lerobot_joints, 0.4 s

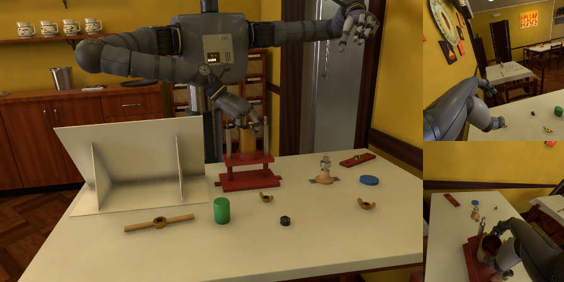R joints 84 48 -106 129 -134 43 -104, 408 -39 195, -18 31 -93, 87 48 -1, 48, tips 15 16 124, 23 79 125, 6 79 126, -10 43 56, -22 42 51. L joints 89 81 -75 118 94 -40 35, 526 247 435, 20 -54 -82, -93 15 -33, 55, tips 15 -12 124, 24 -82 125, 6 -82 125, -10 -40 66, -21 -39 59. Torso joints 740. Camera 1201 -457 465, -89 33 -33, 37 93 -6
{"right_j1.pos": 83.6, "right_j2.pos": 48.1, "right_j3.pos": -105.5, "right_j4.pos": 128.7, "right_j5.pos": -133.8, "right_j6.pos": 42.9, "right_j7.pos": -104.3, "right_grip.pos": 50, "right_thumb_x.pos": 14.6, "right_thumb_y.pos": 15.6, "right_thumb_z.pos": 124.3, "right_index_x.pos": 23.2, "right_index_y.pos": 79.0, "right_index_z.pos": 125.4, "right_middle_x.pos": 5.8, "right_middle_y.pos": 78.7, "right_middle_z.pos": 125.5, "right_ring_x.pos": -10.1, "right_ring_y.pos": 43.0, "right_ring_z.pos": 55.6, "right_little_x.pos": -21.8, "right_little_y.pos": 41.7, "right_little_z.pos": 51.2, "left_j1.pos": 88.8, "left_j2.pos": 81.0, "left_j3.pos": -74.7, "left_j4.pos": 117.8, "left_j5.pos": 94.1, "left_j6.pos": -39.6, "left_j7.pos": 34.7, "left_grip.pos": 57, "left_thumb_x.pos": 15.0, "left_thumb_y.pos": -11.9, "left_thumb_z.pos": 124.5, "left_index_x.pos": 23.9, "left_index_y.pos": -81.8, "left_index_z.pos": 125.2, "left_middle_x.pos": 6.2, "left_middle_y.pos": -82.0, "left_middle_z.pos": 125.3, "left_ring_x.pos": -10.1, "left_ring_y.pos": -40.0, "left_ring_z.pos": 66.3, "left_little_x.pos": -21.1, "left_little_y.pos": -39.2, "left_little_z.pos": 59.4, "t1.pos": 739.8}

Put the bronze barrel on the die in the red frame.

{"right_j1.pos": 83.4, "right_j2.pos": 47.9, "right_j3.pos": -105.5, "right_j4.pos": 128.5, "right_j5.pos": -134.0, "right_j6.pos": 42.9, "right_j7.pos": -104.3, "right_grip.pos": 35, "right_thumb_x.pos": 18.0, "right_thumb_y.pos": 46.7, "right_thumb_z.pos": 116.3, "right_index_x.pos": 21.5, "right_index_y.pos": 62.8, "right_index_z.pos": 122.4, "right_middle_x.pos": 6.0, "right_middle_y.pos": 62.5, "right_middle_z.pos": 121.2, "right_ring_x.pos": -10.2, "right_ring_y.pos": 43.3, "right_ring_z.pos": 55.3, "right_little_x.pos": -21.4, "right_little_y.pos": 41.6, "right_little_z.pos": 51.2, "left_j1.pos": 88.7, "left_j2.pos": 81.0, "left_j3.pos": -74.7, "left_j4.pos": 117.8, "left_j5.pos": 94.1, "left_j6.pos": -39.6, "left_j7.pos": 34.6, "left_grip.pos": 58, "left_thumb_x.pos": 15.1, "left_thumb_y.pos": -12.2, "left_thumb_z.pos": 124.5, "left_index_x.pos": 23.6, "left_index_y.pos": -82.4, "left_index_z.pos": 125.1, "left_middle_x.pos": 6.2, "left_middle_y.pos": -81.4, "left_middle_z.pos": 125.2, "left_ring_x.pos": -10.1, "left_ring_y.pos": -40.1, "left_ring_z.pos": 66.5, "left_little_x.pos": -21.0, "left_little_y.pos": -38.8, "left_little_z.pos": 59.3, "t1.pos": 739.8}
